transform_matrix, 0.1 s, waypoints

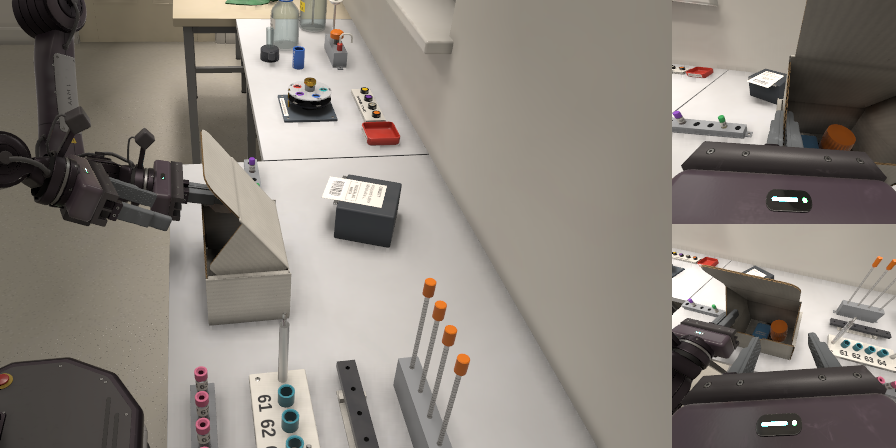R 360 -185 222, 83 17 -53, 29 -95 15, 69. L 464 -21 122, 97 1 -22, 2 -100 1, 2. Base. Camera 432 -951 776, 19 77 -60, 98 -19 7
right matrix: 0.475 0.292 0.831 0.360 0.276 -0.945 0.174 -0.185 0.836 0.147 -0.529 0.222; gripper: 0.069
left matrix: 0.224 0.017 0.974 0.464 0.014 -1.000 0.014 -0.021 0.975 0.010 -0.224 0.122; gripper: 0.002
base: 0.000 0.000 0.000

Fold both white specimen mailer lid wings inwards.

right matrix: 0.510 0.389 0.768 0.356 0.359 -0.907 0.221 -0.177 0.782 0.163 -0.602 0.253; gripper: 0.101
left matrix: 0.232 0.017 0.973 0.464 0.009 -1.000 0.016 -0.020 0.973 0.005 -0.232 0.123; gripper: 0.004
base: 0.001 0.000 0.000
